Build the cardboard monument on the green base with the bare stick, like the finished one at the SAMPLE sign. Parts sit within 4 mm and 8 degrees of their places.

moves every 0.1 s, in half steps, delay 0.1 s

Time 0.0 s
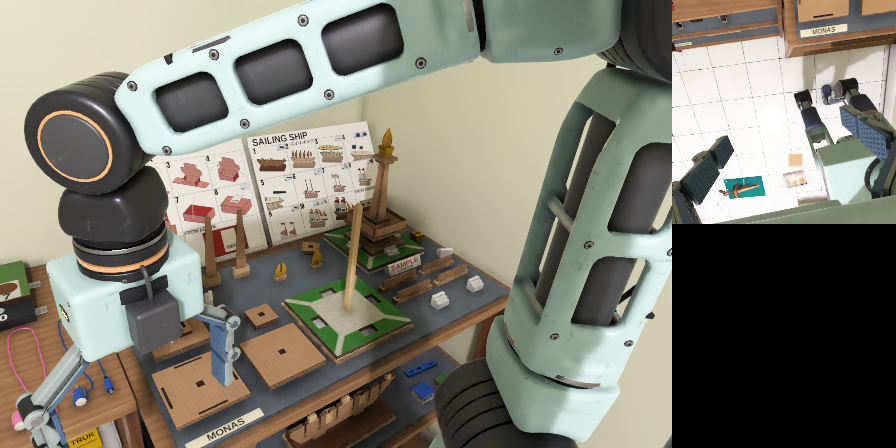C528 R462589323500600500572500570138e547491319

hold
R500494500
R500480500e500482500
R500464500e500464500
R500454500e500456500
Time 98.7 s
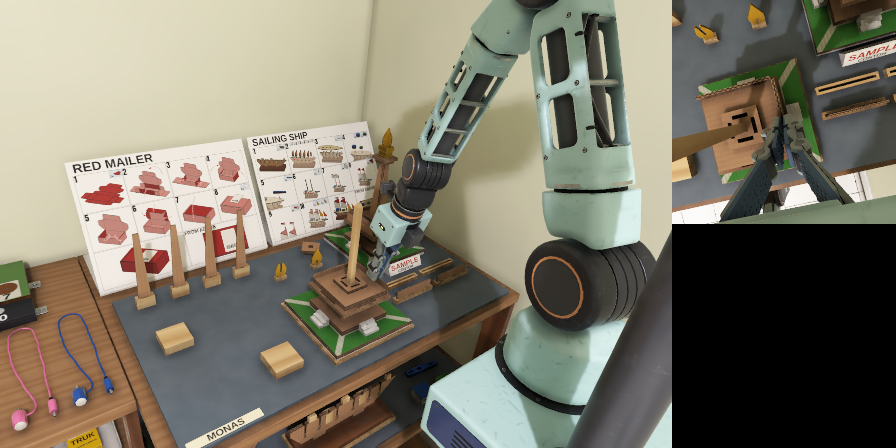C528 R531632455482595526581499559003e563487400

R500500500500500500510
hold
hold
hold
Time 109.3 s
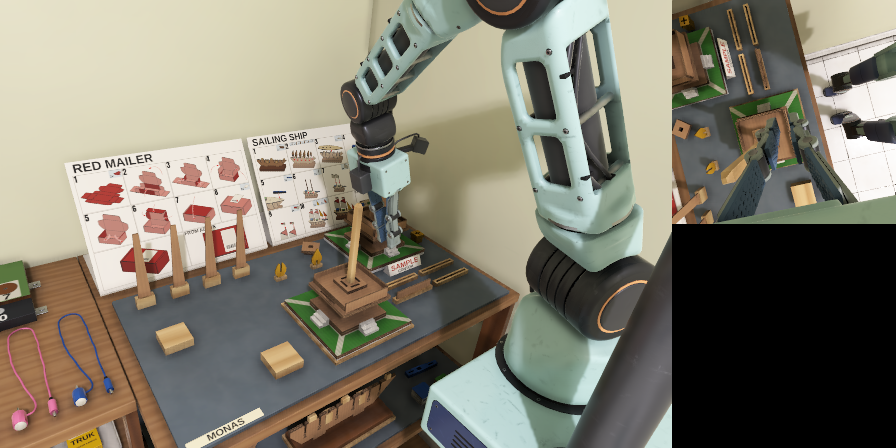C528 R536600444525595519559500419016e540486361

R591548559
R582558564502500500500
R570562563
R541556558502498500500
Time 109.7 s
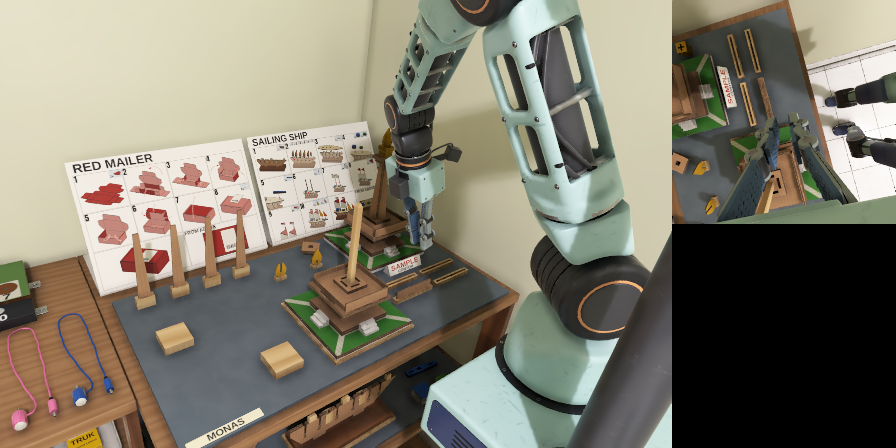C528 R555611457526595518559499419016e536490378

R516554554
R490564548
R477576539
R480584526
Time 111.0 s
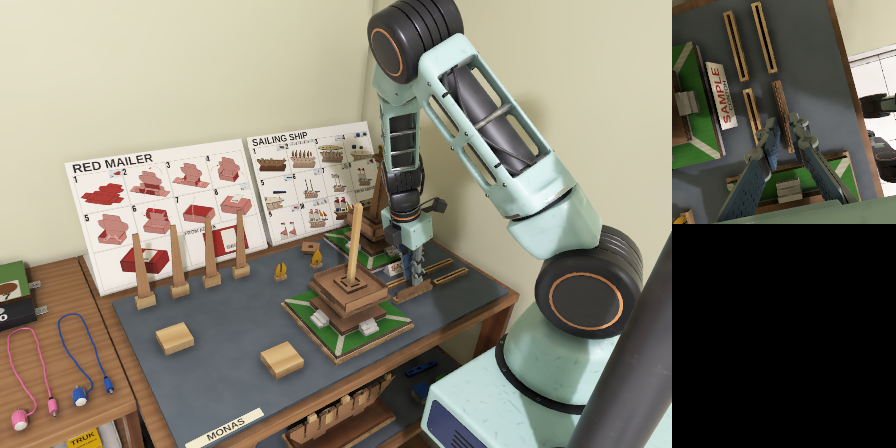C528 R555643471526595519560500420016e524508402

R500516500
R500520500
R500520500
R500516500
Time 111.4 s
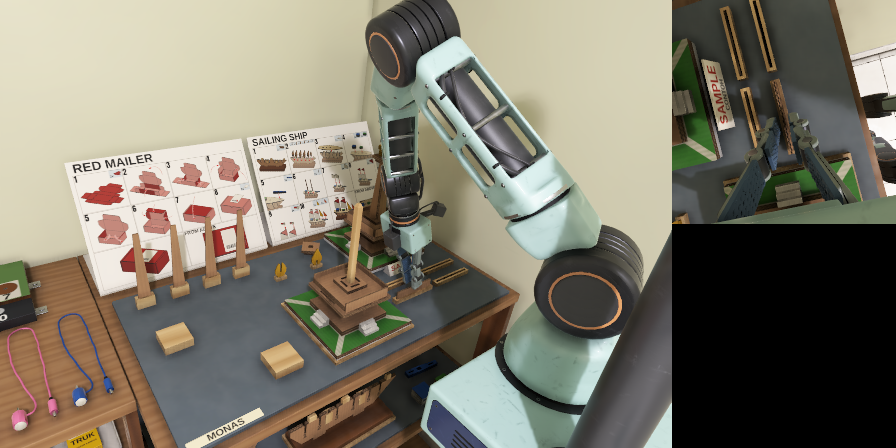C528 R555646471526595519560499420016e524511405

R500512500
hold
R500502500
hold
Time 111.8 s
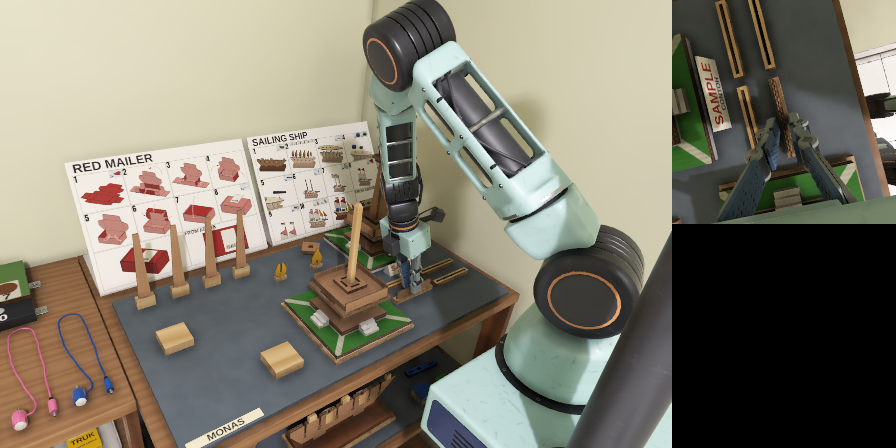C528 R555649471526595519560499420016e524512406

hold
hold
R500500500500500500484
hold
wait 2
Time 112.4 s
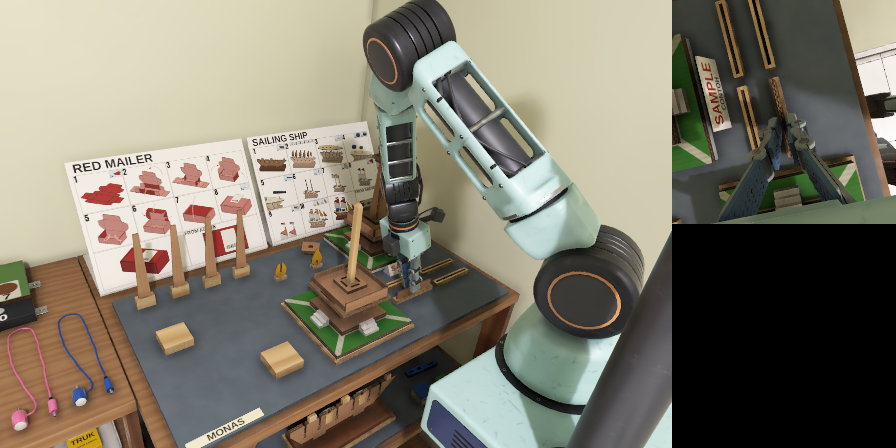C528 R555649471526595519560499420003e524512405

hold
hold
R500492500
R500478500
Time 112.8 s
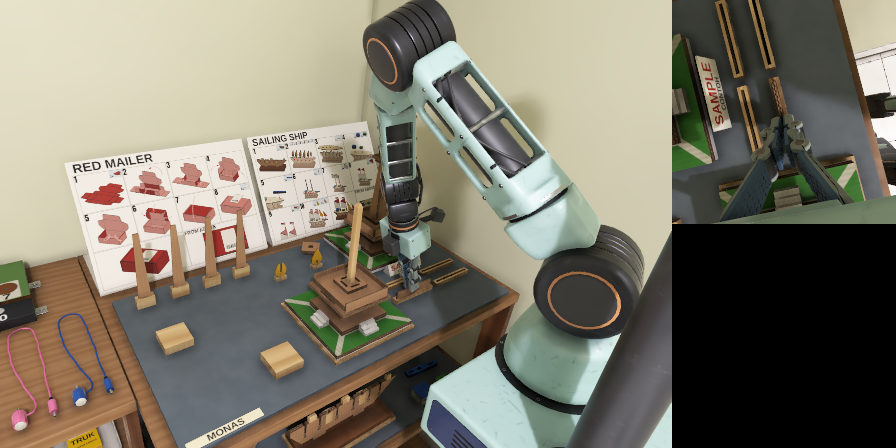C528 R555649471526595519560499420003e524511405

R500458500
R498436500
R497412503
R494390508
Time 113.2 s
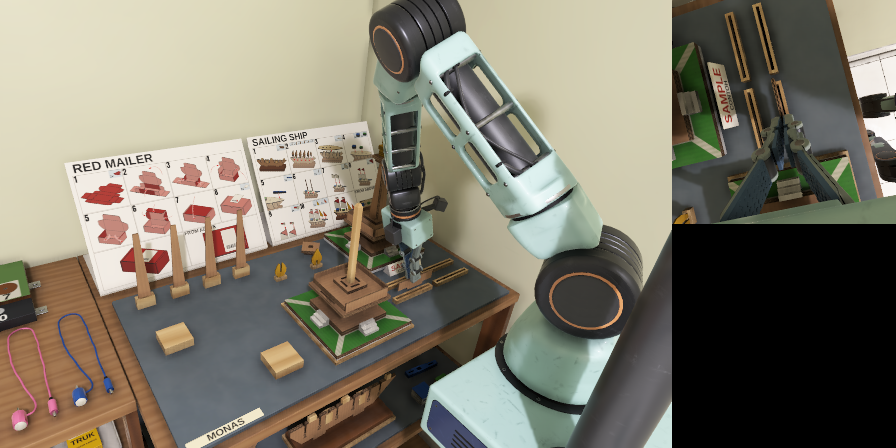C528 R554637471526595519560500420003e527503397

R489382515
R482378525500498498500
R473384538500492498500
R462392553497480497500
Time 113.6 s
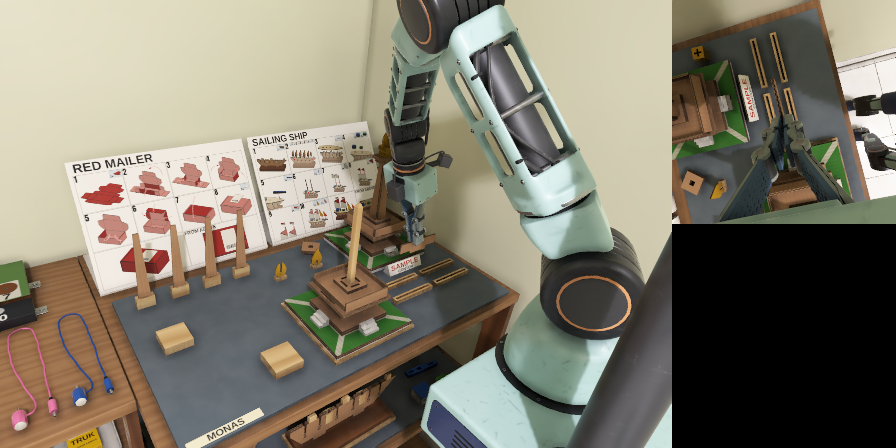C528 R551611475525595520561500421003e533495388

R449416569497472497500
R440444581497470497500
R431458571500468498500
R428462543500470498500
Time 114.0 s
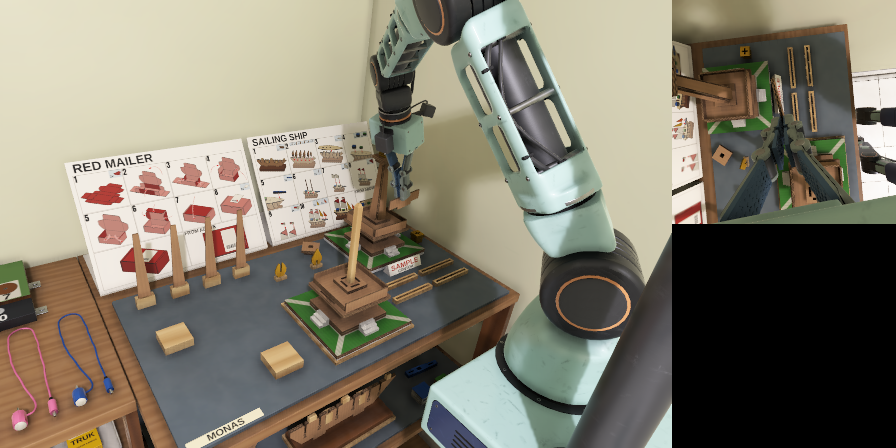C528 R540595490524595522575496434003e533497393

R430456501500468498500
R430448460500464498500
R434442428500458498500e529456427
R445442407499456496500
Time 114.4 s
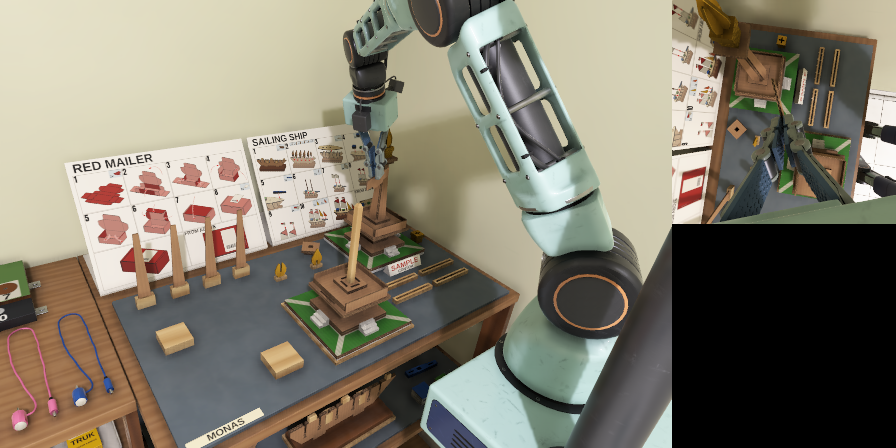C528 R524585487519594527590495456003e536491385

R453448394497454495500
R460456391497456495500
R461474386497454495500
R466500389499456494500
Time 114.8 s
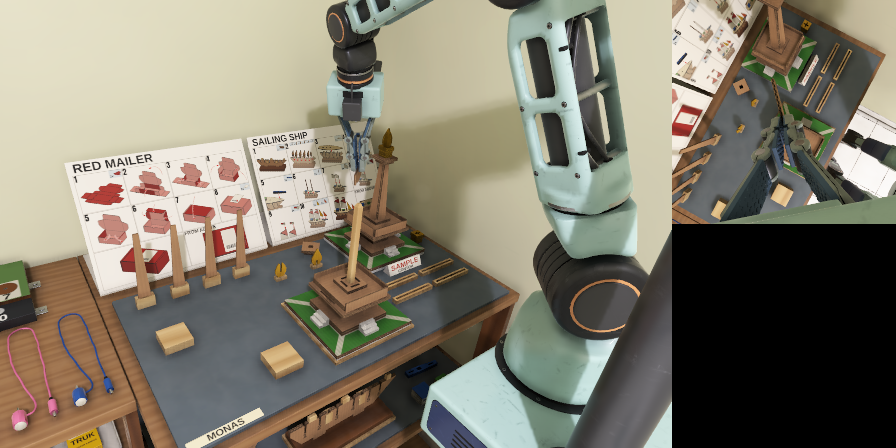C528 R514574464512594532599491489003e553481369

R466534399499458494500
R472566414499458496500
R476594432499458496500
R483610451499460496500
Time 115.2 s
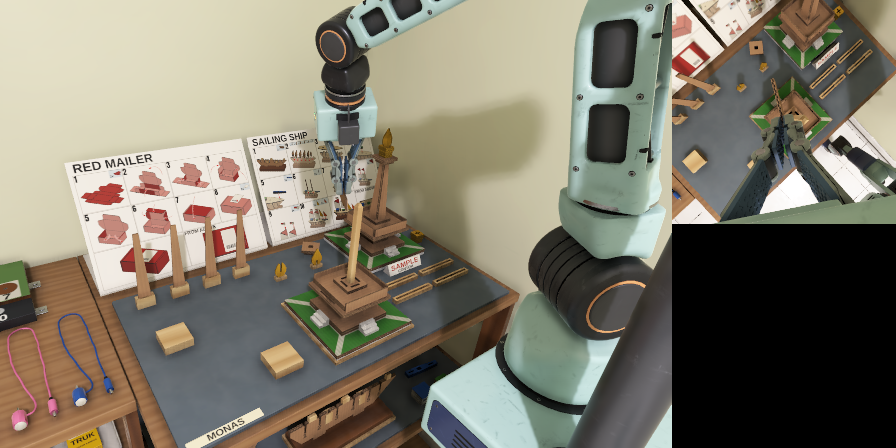C528 R507583444504594535597487522003e561479366

R489620464499460496500
R494622477500464498500
R498616486500470500500
R498600492500476500500
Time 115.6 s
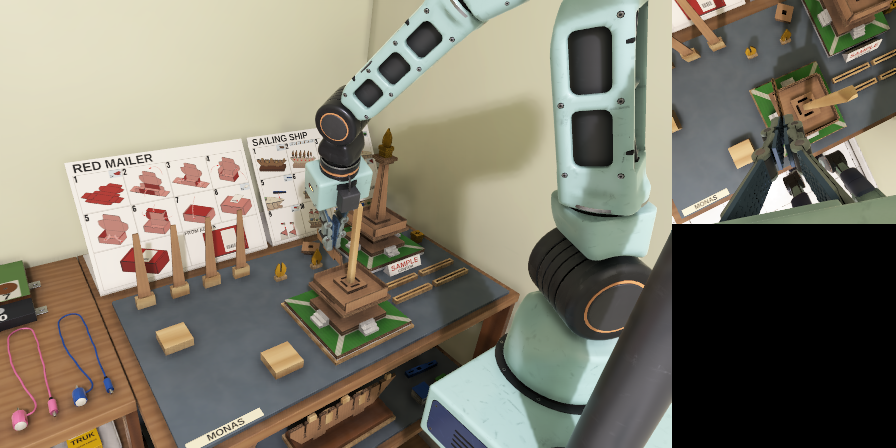C528 R505610437498594535586484548003e547483366

R501584496500482500500
R501562498500488500500
R500538500
R500516500500498500500
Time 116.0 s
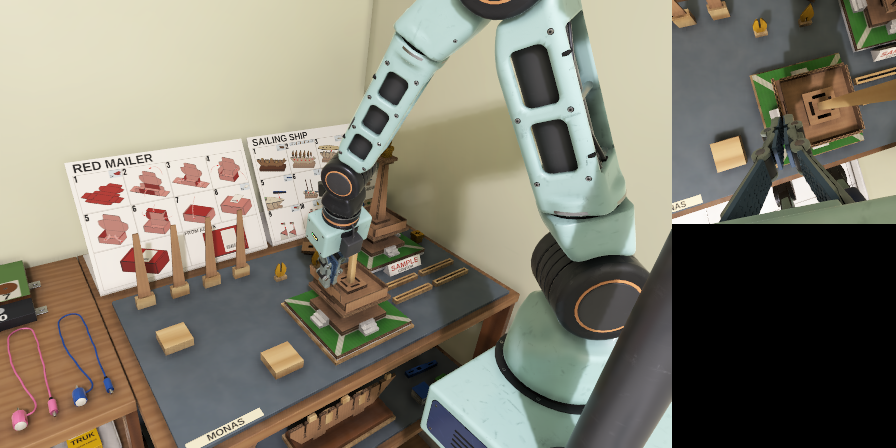C528 R504626436494594535580484558003e537488371

R500506500
hold
hold
hold
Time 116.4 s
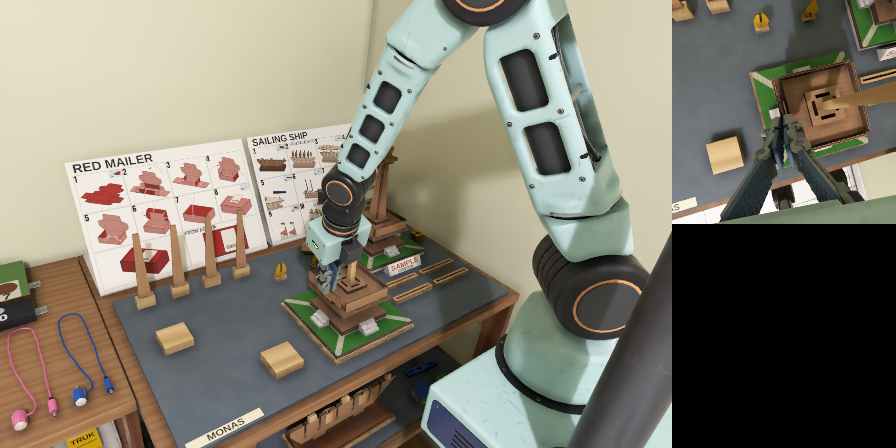C528 R504628436494594535580484558003e536488371

hold
R502502501
R507506504
R509508504502500500500
R507508504
R502506501
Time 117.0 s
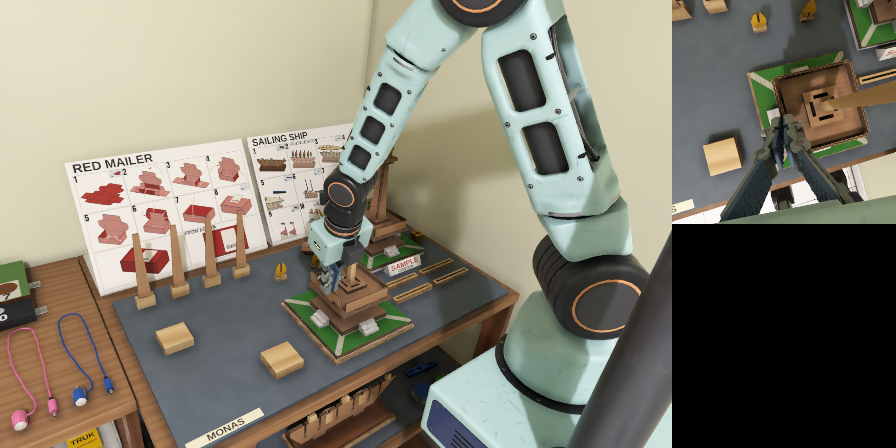C528 R506629436494593535580483558003e535489371

R500506502
R500504500498500500500
R500502500495500505500
R504504501490500511500
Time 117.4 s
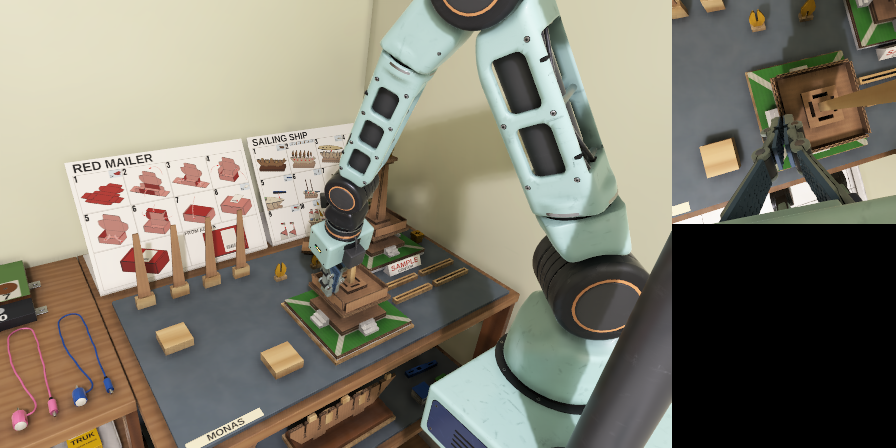C528 R506630437494594535580484558003e536489373

R507506502489500515500
R507508502489500513500
R505506503490500511500
R503502503495500505500
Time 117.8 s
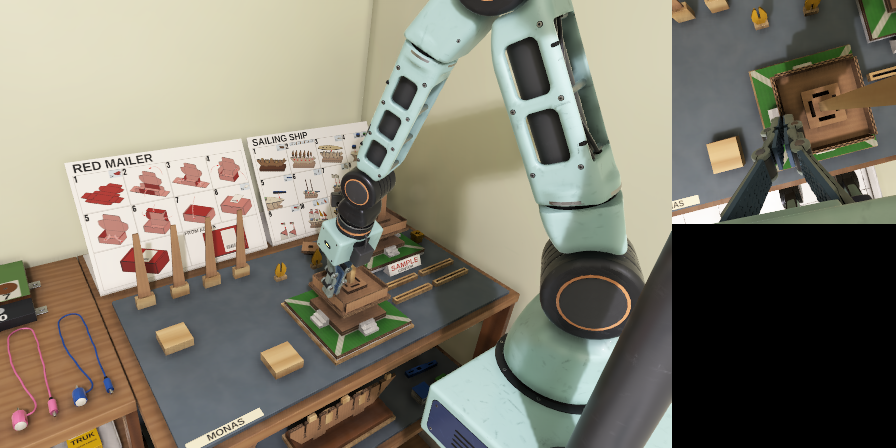C528 R507631437484595528581496559003e545487386

hold
hold
R500502500500500500510
hold
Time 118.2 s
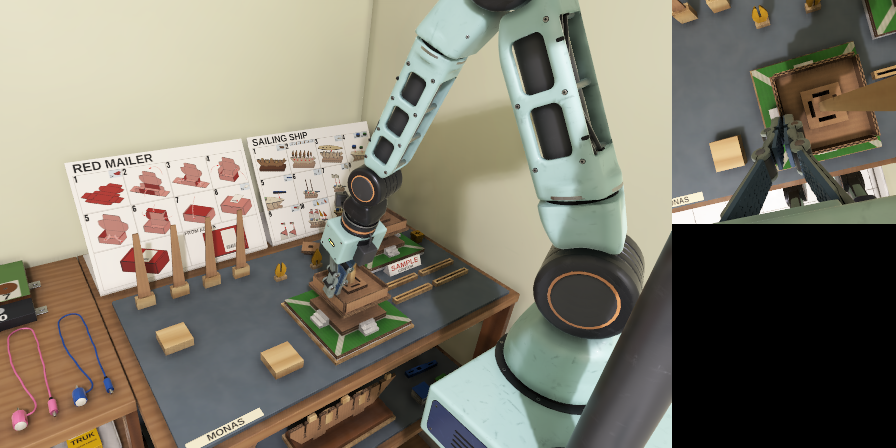C528 R507631438483595527581498559003e546487387

R500500500
hold
hold
hold
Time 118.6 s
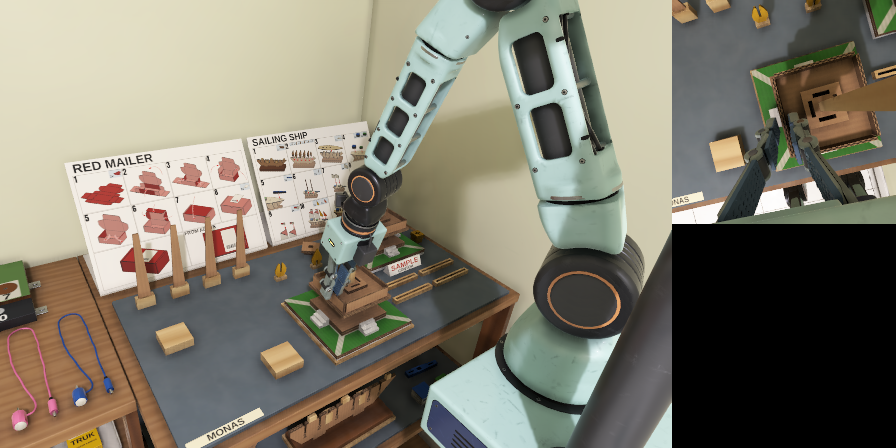C528 R507631437483595526581498559016e546487387

R500488500
R498476500
R484470502
R463470507498500499500
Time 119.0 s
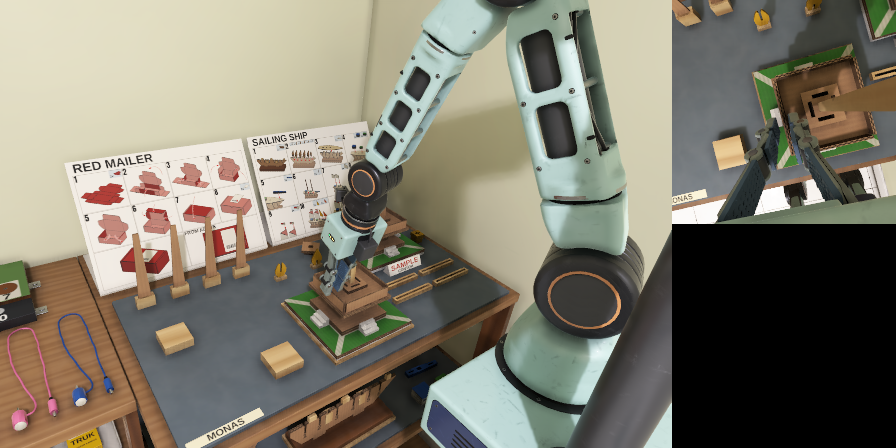C528 R506627438482595527581499559016e548485384

R432478515
R404486520495500497500
R388496522493500496500
R384500521493500498500
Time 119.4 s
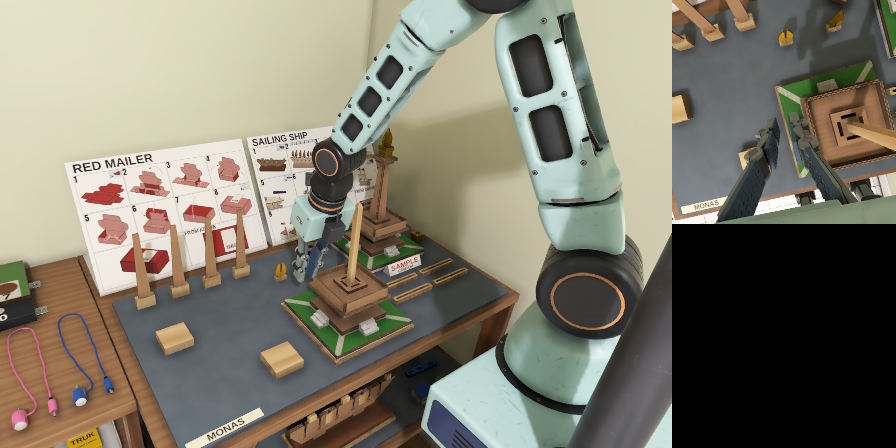C528 R487624442485596523581499559016e540489386

R382502522495500497500
R379502520495498497500
R383502517496498499500
R381502518496500501500
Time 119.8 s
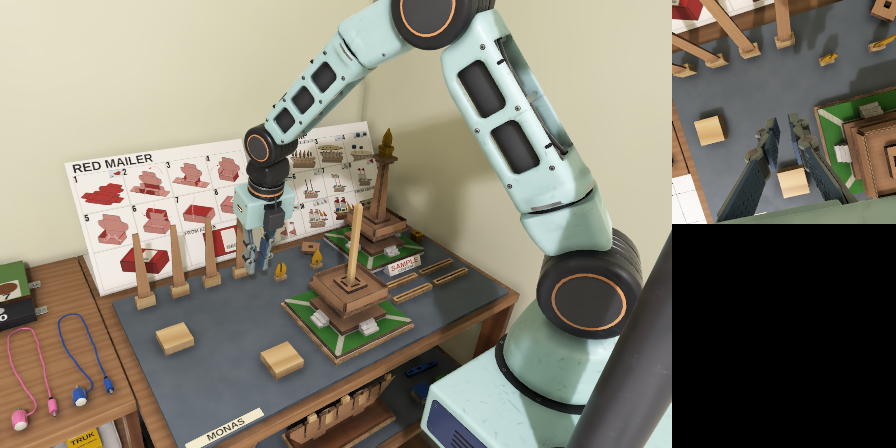C528 R461625446488598518581499559016e526501391

R382504516
R384504515
R395504516
R414506518
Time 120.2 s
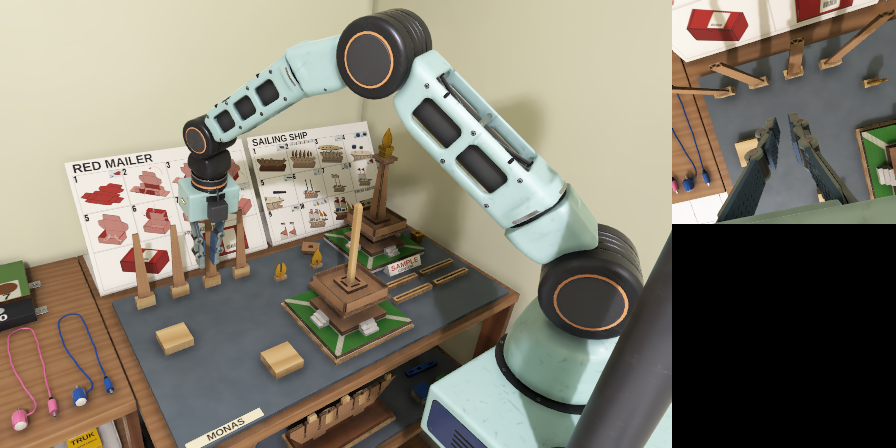C528 R437626449488598517581499559016e512517395

R437508518
R457508517
R480504511
hold
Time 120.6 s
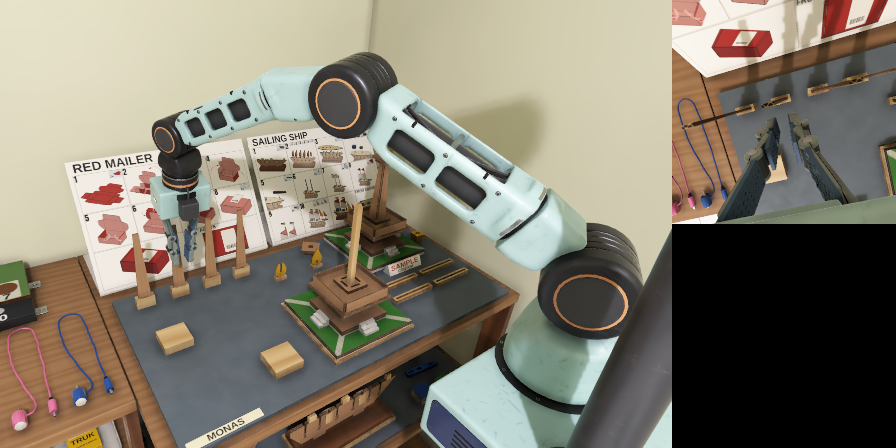C528 R428628453488598517581500559016e507527398

hold
hold
R497502503500500500513
R494506508
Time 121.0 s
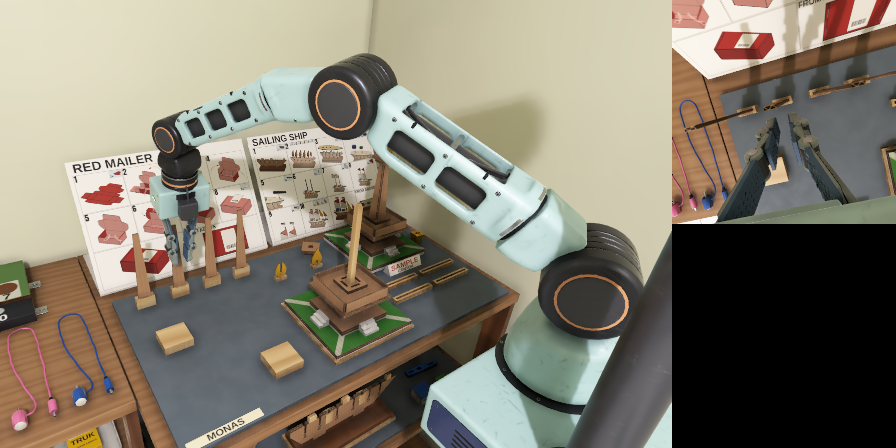C528 R427628453487598518581500559016e507528398

R491510513
R489510515
R489510515
R489510515
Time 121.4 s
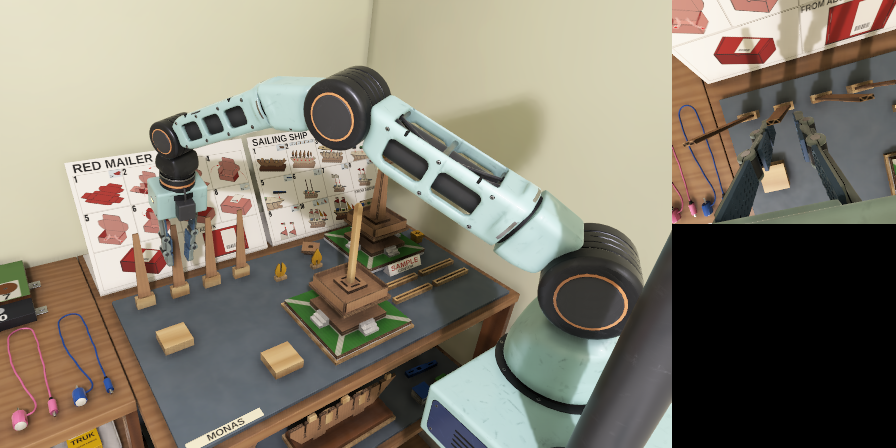C528 R425630456487598518581500559029e506533400

R493508512
R496504507
R497502503
hold
